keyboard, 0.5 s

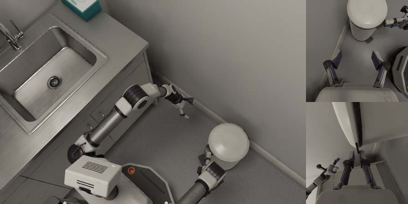R 163 1704 366, 24 12 96, -18 98 -7, 14. L 57 1543 603, 53 82 -21, -37 0 -93, 82. Camera 2064, -10 91 40, 99 11 0

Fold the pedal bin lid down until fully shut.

R> f6 i1 l1 x1
